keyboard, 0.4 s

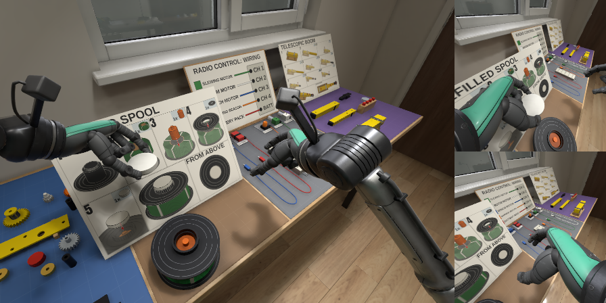R 83 309 353, -56 77 31, 49 0 87, 72, tips 15 3 124, 24 90 125, 7 90 125, -10 40 66, -21 39 60. L -167 289 320, 64 77 -1, 0 -2 -100, 32, tips 15 -14 124, 16 -79 126, 6 -45 63, -10 -42 56, -22 -42 51. Base. Camera 519, 1 63 77, 100 -1 0

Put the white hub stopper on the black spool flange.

R> x1 L> d47 f71 s43 e3 x15
